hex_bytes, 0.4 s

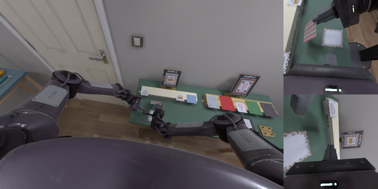R 132 730 364, 20 51 84, 11 -86 50, 0. L 13 758 343, 62 76 -18, -28 0 -96, 0. Base. Camera 827, 0 84 54, 100 0 0

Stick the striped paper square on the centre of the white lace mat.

7615F361E8F07A787CFFF85A80B86D800800800FFF800800800
